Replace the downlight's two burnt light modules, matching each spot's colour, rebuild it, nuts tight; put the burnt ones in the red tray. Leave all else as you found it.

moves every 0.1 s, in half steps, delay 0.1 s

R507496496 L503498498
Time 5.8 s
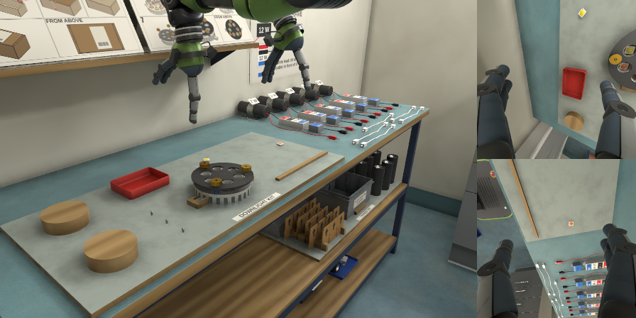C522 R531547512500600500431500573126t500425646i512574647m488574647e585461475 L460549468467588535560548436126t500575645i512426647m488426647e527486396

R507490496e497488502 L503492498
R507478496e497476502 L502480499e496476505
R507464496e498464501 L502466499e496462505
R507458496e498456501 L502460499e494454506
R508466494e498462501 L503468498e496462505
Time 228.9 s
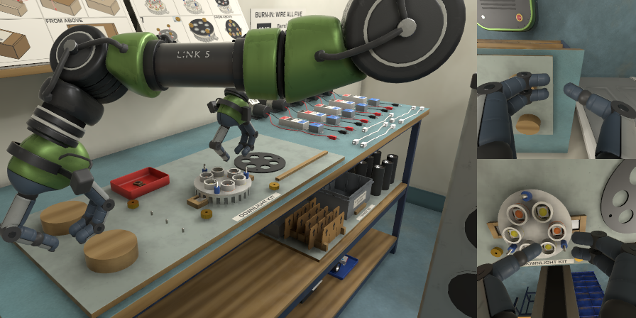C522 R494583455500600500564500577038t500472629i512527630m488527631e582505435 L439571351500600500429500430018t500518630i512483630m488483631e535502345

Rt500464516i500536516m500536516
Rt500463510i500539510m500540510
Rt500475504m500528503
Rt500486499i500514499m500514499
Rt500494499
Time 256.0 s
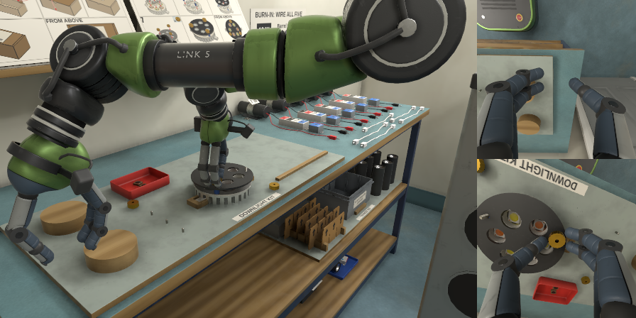C522 R485585433500600498492498400026t500478646i512520646m488521646e566502429 L439571351500600500429500430036t500527646i512474647m488474646e535502344

R502498499501352502500
R501500497501352502500
R501500497499356503500t500505500i500496500m500496500
R501500497499366503500
R499500498499378503500t500505500i500496500
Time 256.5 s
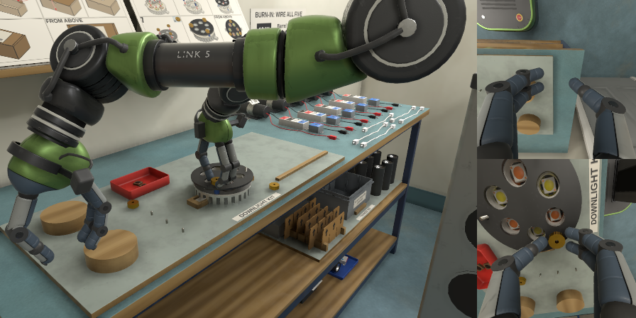C522 R485586433503600499575497434025t500479646i512520646m488520646e578504431 L439571351500600500429500430036t500527646i512474647m488474646e535502344

R499498498497408504500t500500499i500496500m500496500
R499498498497446504500t500500499i500496500m500496500
Rt500503499i500499500m500501500
R499498498499494503500t500508498i500496499m500497499
Rt500513496i500493497m500493497
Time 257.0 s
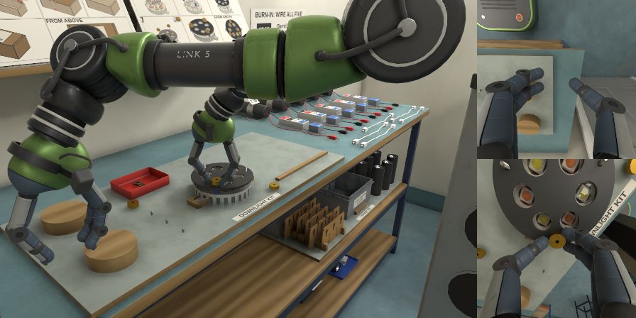C522 R484585433502600500599498488019t500481645i512516647m488517647e583505432 L439571351500600500429500430036t500527646i512474647m488474646e535502344

Rt500510497m500493498
R502498499500508500500i500492497
R503498501500536500500m500493498
R503498501500570500500
R503498501498598501500
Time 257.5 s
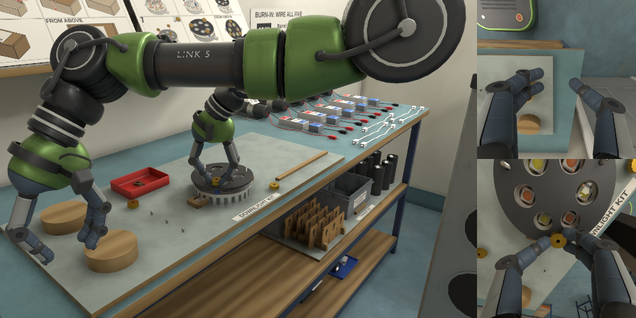C522 R484586433502600500599498483016t500483645i512516647m488516646e583505432 L439571351500600500429500430036t500527646i512474647m488474646e535502344

R503498501501622502500
R504498503501638502500t500511496i500491497m500493497
R504498503501650502500t500512495i500490496m500492497
R505498502501656502500t500513495
R504498500503658501500
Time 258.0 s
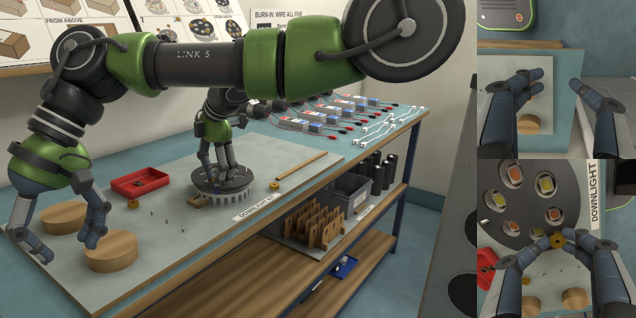C522 R484586433501600498555497417015t500483645i512516646m488515646e575504431 L439571351500600500429500430036t500527646i512474647m488474646e535502344

R504498500502658499500m500492497
R504498498501658497500
R505498497499658498500
R505498497499660498500
R505498497499658498500
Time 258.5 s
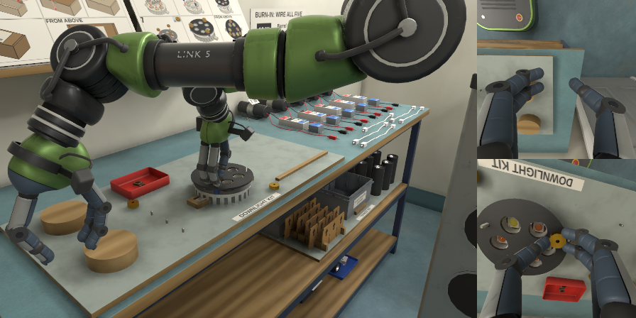C522 R485586434498600499450498413015t500483645i512516646m488515646e558500429 L439571351500600500429500430036t500527646i512474647m488474646e535502344

R503498496499658498500
R503498496497658499500
R502498495497660499500
R502498495496660500500
R500498496496660500500
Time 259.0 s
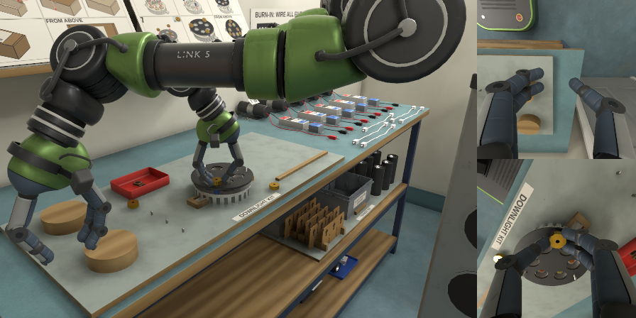C522 R485586433497600502402497517015t500483645i512516646m488515646e550497434 L439571351500600500429500430036t500527646i512474647m488474646e535502344

R500498496496658502500
R498498496496658502500
R498498496497658504500
R499498498497660504500
R499498498497660504500
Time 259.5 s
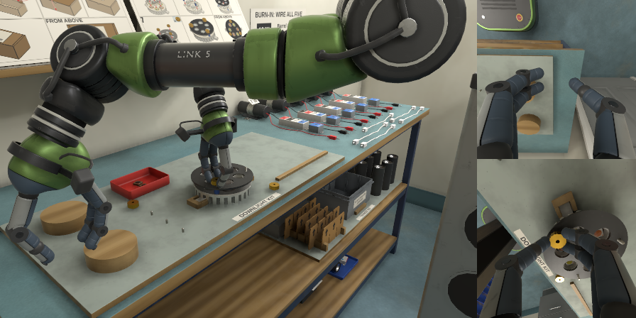C522 R485586433499600503461497592015t500483645i512516646m488515646e559500436 L440571351500600500429500430036t500527646i512474647m488474646e535502344

R497498499497658504500
R498498501497656504500
R500498500499648503500
R500498500499640503500t500511496i500491497
R500496500500606504500t500505498i500496499m500497499
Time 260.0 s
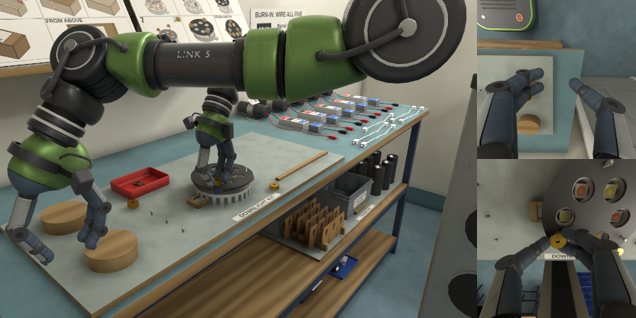C522 R484586433502600502565497576015t500483645i512516646m488515646e576504434 L439571351500600500429500430036t500527646i512474647m488474646e535502344

R500496500500562504500t500499500i500501500m500501500
R502496499499498503500t500498500i500502500m500502500
R502496499500440500500t500497500i500503500m500503500
R504498498500398500500t500497500
R504498498500370500500
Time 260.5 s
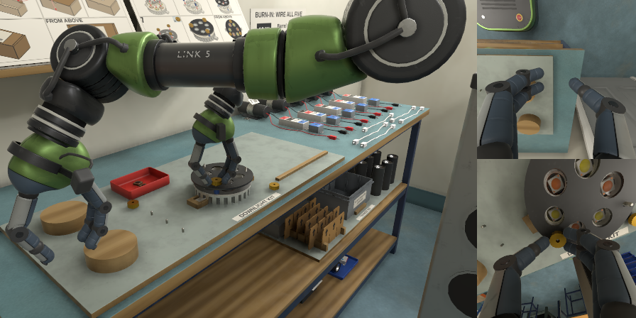C522 R484585433502600501587498550020t500481645i512518647m488518646e581505433 L440571351500600500429500430036t500527646i512474647m488474646e535502344

R504498498500354500500
R504498498500344500500
R504498498499342498500i500501500m500501500
R504498498498340496500t500499500
R505498497498342496500m500501500
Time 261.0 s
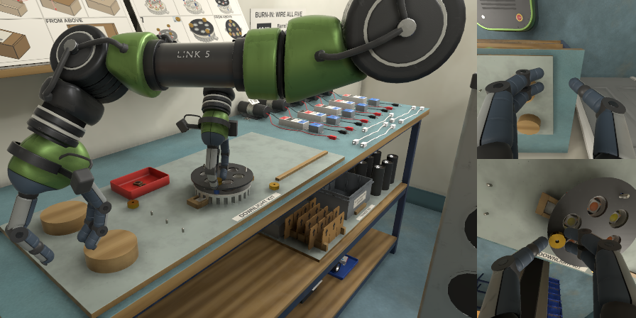C522 R484586433498600504495496600024t500479645i512520647m488520646e564502436 L439571351500600500429500430036t500527646i512474647m488474646e535502344

R506498499500342496500i500501500m500501500
R507498501500342496500
R505496502502342495500
R505496502503342496500
R504496503503342496500
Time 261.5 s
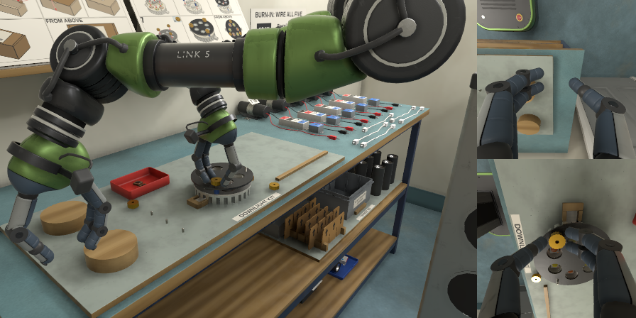C522 R485586433497600501413497550026t500478645i512521647m488521646e552498435 L439571351500600500429500430036t500527646i512474647m488474646e535502344

R504498503503340496500
R504498503504340498500
R504498503504340498500
R504498503504342498500
R502498504504342498500
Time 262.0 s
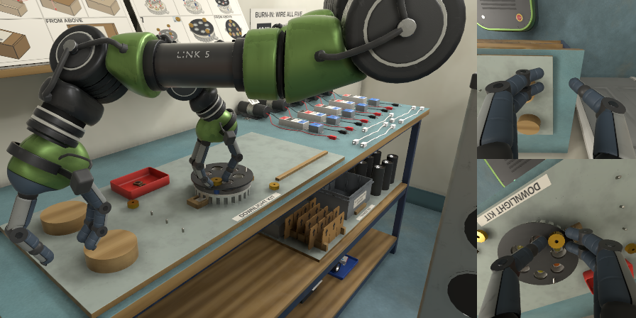C522 R485585433497600498417497444026t500478645i512521647m488521646e552498430 L439571351500600500429500430036t500527646i512474647m488474646e535502344

R501498502504342500500
R501498502503342501500
R500498500503342501500
R500500500501342502500
R500500500501344502500
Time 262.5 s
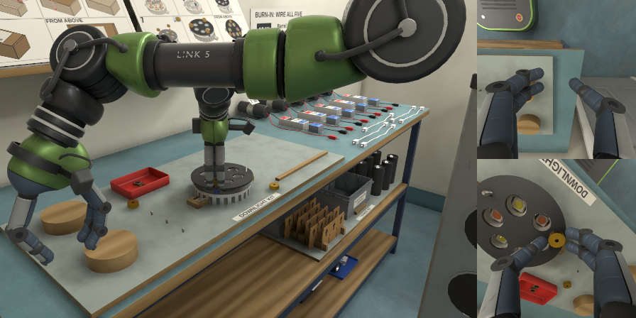C522 R484585433501600498512497401026t500478645i512521647m488521646e567503429 L439571351500600500429500430036t500527646i512474647m488474646e535502344

R502500499500348504500t500505500i500494500m500496500
R500498500500362504500
R499498498500376504500m500496500
R499498498500396504500t500499500i500495500m500495500
R499498498500430504500t500502499i500498499m500499500
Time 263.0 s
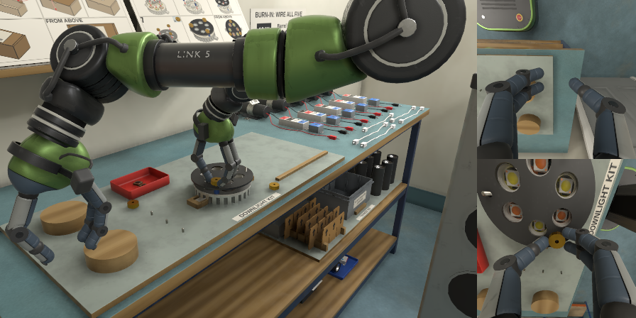C522 R484586433503600500591497459019t500481646i512516647m488517646e581505432 L439571351500600500429500430036t500527646i512474647m488474646e535502344

Rt500507498i500494498m500497499
Rt500512496i500491497m500495498
Rt500509497i500491497
Rt500508497i500490496m500494497
Rm500494498
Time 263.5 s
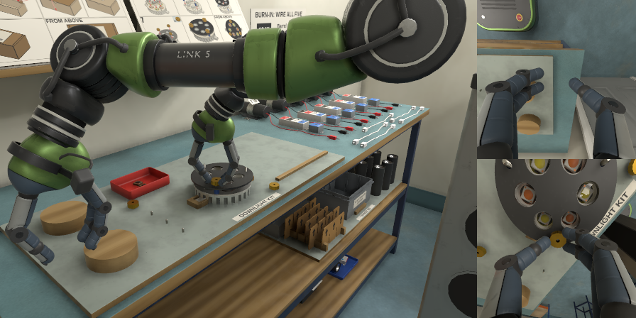C522 R484586433502600501599499489016t500483645i512517647m488516646e583505432 L439571351500600500429500430036t500527646i512474647m488474646e535502344

R503498501500524500500
R503498501500558500500
R503498501500588500500
R504498503500614500500
R504498503501632502500t500509497
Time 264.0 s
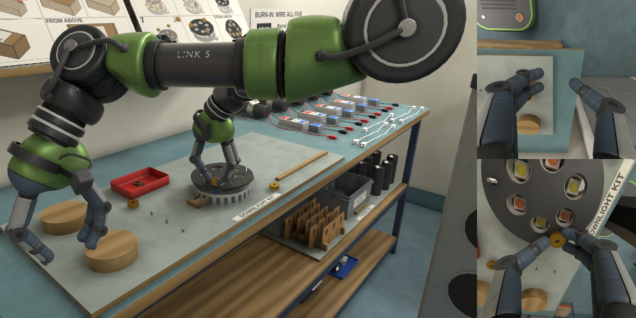C522 R484586433502600499591498459016t500482645i512515647m488515646e582505432 L439571351500600500429500430036t500527646i512474647m488474646e535502344

R504498503501646502500i500492497
R504498503502654504500t500510497i500491497
R504498503501656502500t500511496m500494498
R504498500501658502500t500512495i500489496m500492497
R504498500500658500500
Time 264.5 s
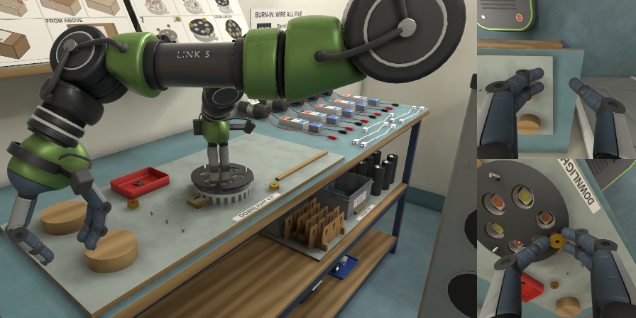C522 R484586433499600498512498401015t500483645i512515647m488515646e570503430 L439571351500600500429500430036t500527646i512474647m488474646e535502344

R506498499502658499500t500512496
R506498499499658498500
R505498497499658498500
R505498497499658498500
R504498495499658498500
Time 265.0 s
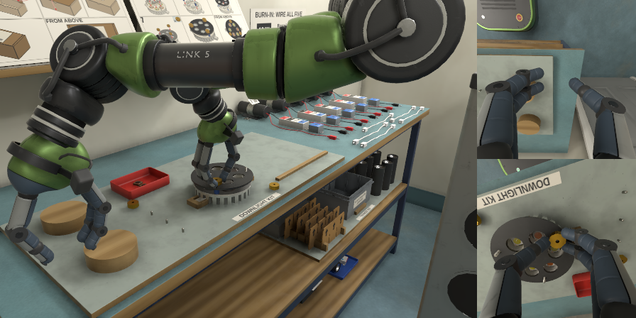C522 R485586433497600499416497446015t500483645i512515646m488515646e554499430 L439571351500600500429500430036t500527646i512474647m488474646e535502344

R503498496499658498500
R503498496497658499500
R503498496498658501500
R503498496498658501500
R501498497498658501500
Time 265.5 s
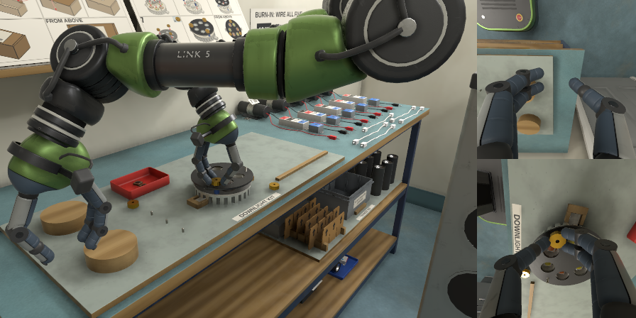C522 R485586433498600502414497551015t500483645i512515646m488515646e550497435 L439571351500600500429500430036t500527646i512474647m488474646e535502344

R501498497496658502500
R498498496496658502500
R499498498496658502500
R499498498499658503500
R499498498499658503500
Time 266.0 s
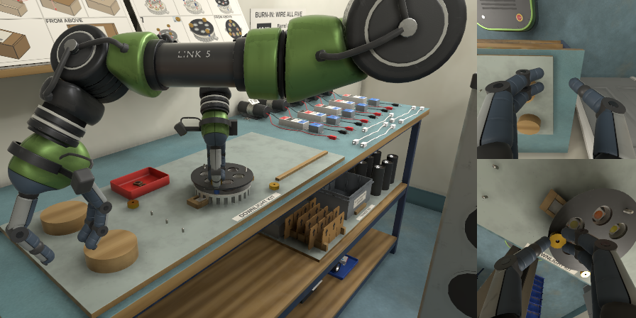C522 R485586433501600503507497600015t500483645i512515647m488515646e565502436 L440571351500600500429500430036t500527646i512474647m488474646e535502344

R500498500499652503500
R500498500499644503500
R498498501500622504500t500507498i500493498m500495499
R500496500500580504500t500501500i500499500m500499500
R500496500500524504500t500499500i500501500m500501500
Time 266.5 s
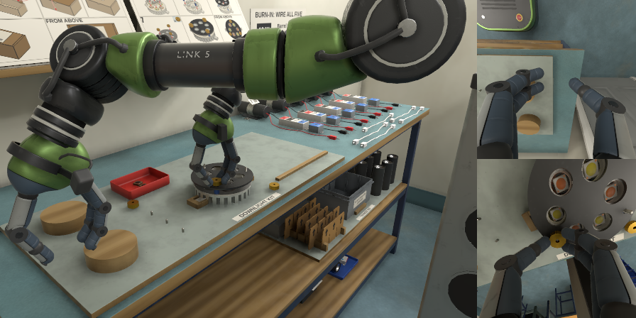C522 R484586433503600501588497548016t500483645i512516647m488515646e580505433 L439571351500600500429500430036t500527646i512474647m488474646e535502344

R502496499501462502500t500497500i500502500m500502500
R502498499500414500500t500497499i500503499m500503499
R504498498500380500500
R503498496499358498500t500499500
R503498496499348498500i500502500m500502500
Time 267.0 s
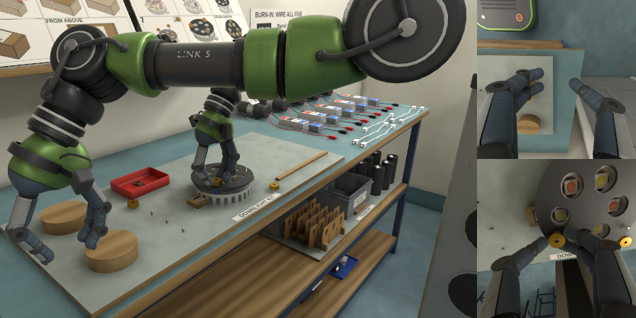C522 R485586433501600503556497583023t500479645i512519646m488519646e576504434 L439571351500600500429500430036t500527646i512474647m488474646e535502344

R504498498499342498500
R504498498499342498500t500499500
R506496499498340496500m500501501
R506496499498342496500t500499500m500501501
R506498499500342496500
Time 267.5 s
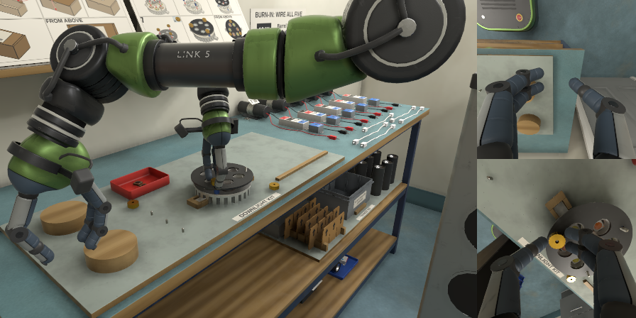C522 R485585433497600503460496592025t500478645i512520646m488520646e562501436 L439571351500600500429500430036t500527646i512474647m488474646e535502344

R505498502500342496500
R505498502503342496500
R505496502503342496500
R505498502504342495500
R504498503503340496500
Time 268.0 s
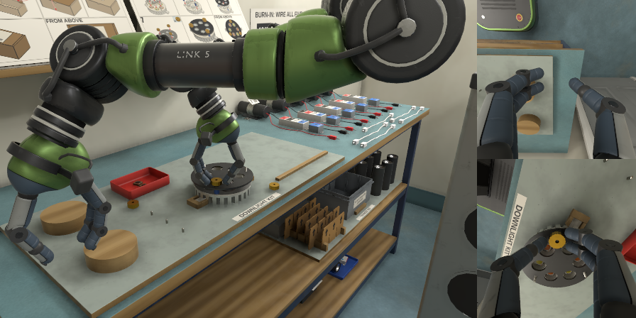C522 R485585433496600500400496506026t500478645i512520646m488521647e550497434 L439571351500600500429500430036t500527646i512474647m488474646e535502344

R504498503504340498500
R502498504504342498500
R502498504504342500500
R502498504504342500500
R501498502503340501500
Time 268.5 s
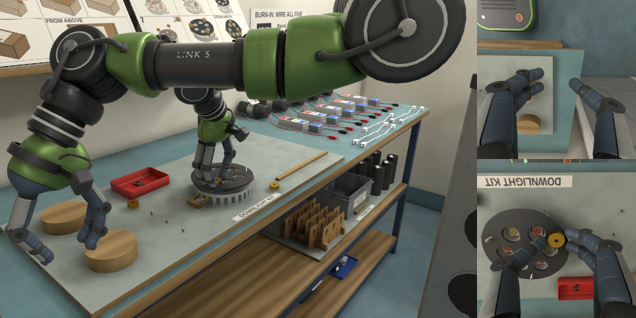C522 R485585433499600498450497413026t500478645i512520646m488521647e556499429 L439571351500600500429500430036t500527646i512474647m488474646e535502344

R501498502503340501500
R500498500503342501500
R500500500503344501500
R499500498501346502500t500501500i500499500m500498500
R502500499499356503500t500504500i500495500m500495500
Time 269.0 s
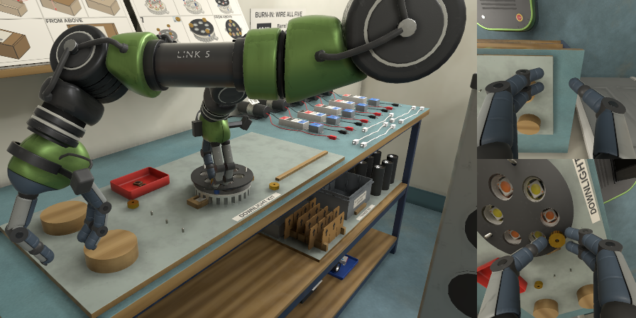C522 R484586433503600498556497417026t500478645i512520646m488521647e573504430 L439571351500600500429500430036t500527646i512474647m488474646e535502344

R499498498500370504500m500495500
R499498498500386504500t500504500i500495500m500495500
R497498499498418505500t500500501i500499500m500499500
R500498500500452504500t500504499i500497499m500497499
Rt500509496i500493497m500494497
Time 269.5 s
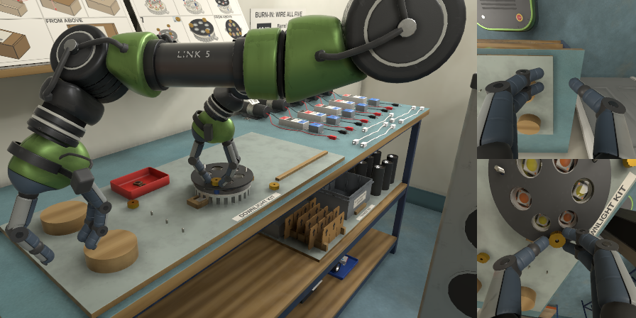C522 R484586433503600500599498483019t500480646i512517647m488516647e583505432 L439571351500600500429500430036t500527646i512474647m488474646e535502344

R500498500t500511495i500491496m500492496
Rt500507497i500493497m500494497
Rt500505498i500494498m500494498
R503496501498512501500
R503496501498544501500t500506498i500492498m500493498
R503496501500576500500t500508497i500491497m500492497
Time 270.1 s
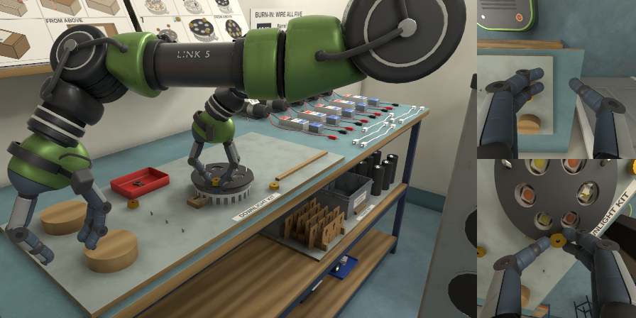C522 R484586433501600501599499487016t500483644i512517646m488516646e584505432 L439571351500600500429500430036t500527646i512474647m488474646e535502344

R503498501500604500500t500506498i500495498m500494498
R501498502500624500500m500495498
R501496502501640502500t500508497i500495498m500494498
R503496501501650502500i500494498
R503496501501656502500t500510497i500493498m500493498
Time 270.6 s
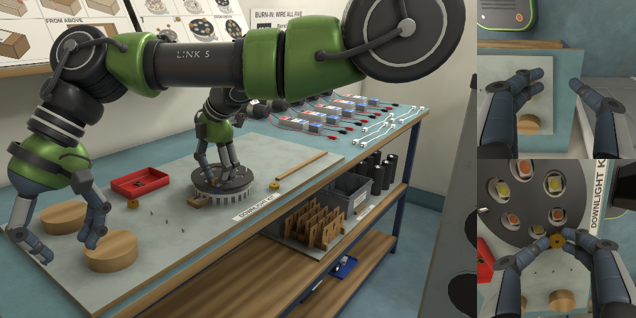C522 R484586433502600498560497420016t500482644i512515646m488515646e575504431 L439571351500600500429500430036t500527646i512474647m488474646e535502344

R503496501501658502500t500510496m500492497
R504496500502660499500
R504496500502660499500i500492497
R504496498499658498500
R504496498499658498500
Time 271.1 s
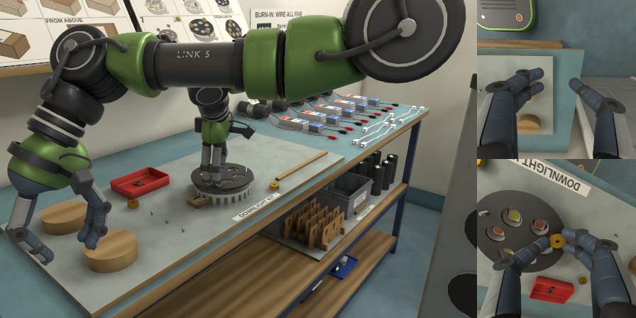C522 R485586434498600498466498406016t500483644i512516646m488515646e561501429 L439571351500600500429500430036t500527646i512474647m488474646e535502344

R504498498499658498500
R503498496497658499500
R503498496497658499500
R503496496496658502500
R503496496496660502500
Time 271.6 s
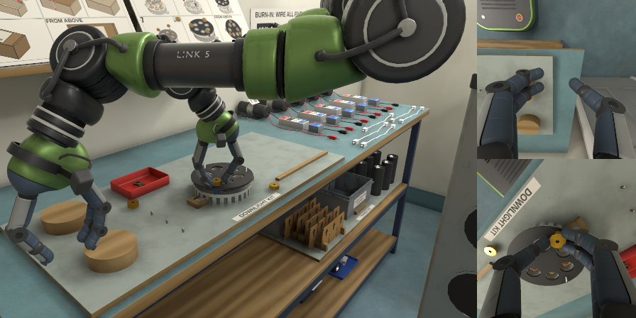C522 R485586433497600501401498488016t500482644i512515646m488515646e549497432 L439571351500600500429500430036t500527646i512474647m488474646e535502344

R501496497496660502500
R501498497496660502500
R500498496496660502500
R498496496496660502500
R499496498496660505500
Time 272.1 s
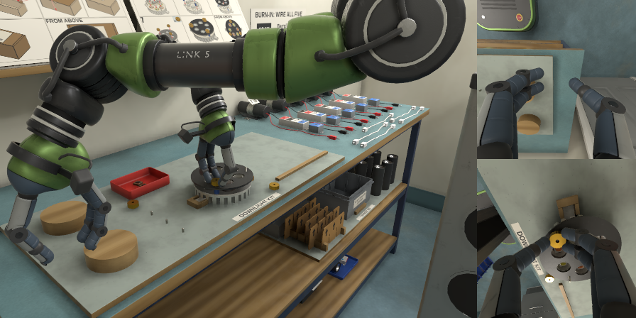C522 R485586433499600504445496583016t500482644i512515646m488515646e556500436 L439571351500600500429500430036t500527646i512474647m488474646e535502344

R499496498496660505500
R499496498498660505500
R499496498498658505500
R500496500498650505500
R500496500499638507500t500507498i500494498m500493498
